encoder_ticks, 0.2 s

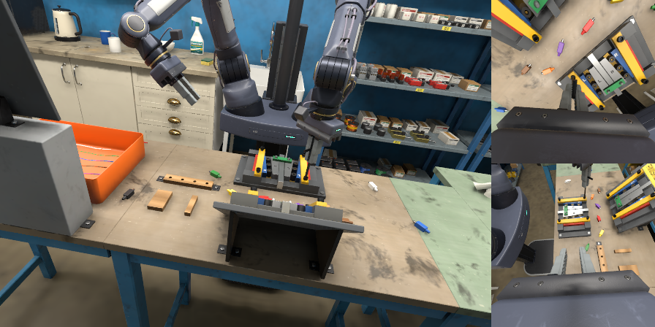R joints -9 23 -41 93 36 85 51, 432 -251 215, 0 71 -70, 100 1 0, 24. L joints -39 43 -33 88 2 59 145, 501 97 123, -1 1 -100, -73 -69 0, 6. Torso joints 579. Base. Camera 1174 -26 487, -85 -6 -52, -14 99 10
1942,2305,1584,3108,2457,3019,2623,24,1605,2539,1675,3052,2073,2714,3700,6,579,0,0,2048

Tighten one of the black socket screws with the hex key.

1942,2305,1584,3108,2457,3019,2623,24,1583,2551,1637,3052,2108,2717,3827,0,579,0,0,2048
